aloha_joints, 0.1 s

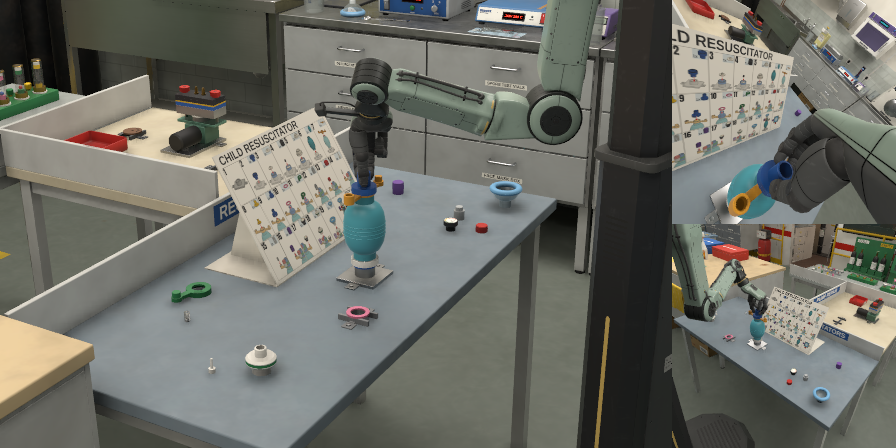R joints -44 -1 108 -38 -104 80, 442 181 234, 0 0 -100, 70 -72 0, 21, tips 19 36 148, 30 76 149, 7 76 149, -13 51 67. Torso joints 832. Base. Camera -1031 1616 994, 68 -62 -39, -68 -73 -2
[-0.772, -0.019, 1.889, -0.668, -1.811, 1.390, 0.18, 0.019, 0.036, 0.148, 0.030, 0.076, 0.149, 0.007, 0.076, 0.149, -0.013, 0.051, 0.067, 0.832, 0.000, 0.000, 0.000]

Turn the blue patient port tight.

[-0.734, -0.115, 1.985, -0.599, -1.605, 1.109, 0.18, 0.019, 0.037, 0.148, 0.030, 0.077, 0.149, 0.007, 0.076, 0.149, -0.013, 0.051, 0.068, 0.832, 0.000, 0.000, 0.000]
